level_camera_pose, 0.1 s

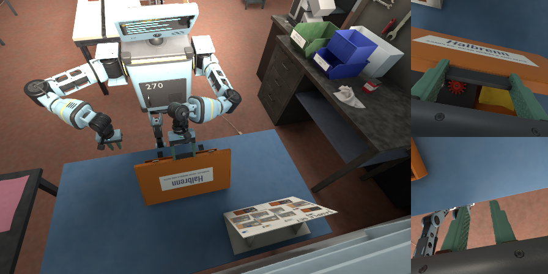R -439 871 534, 0 100 0, -97 0 -23, 29. L -58 738 419, 11 87 -48, -98 0 -22, 80. Base. Camera 1041, 4 81 58, 100 -5 0
R390718384500600500403500477029 L486685355511587452402500478080 B500500500

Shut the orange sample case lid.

R390718384500600500403499477029 L483690366510590458402500478075
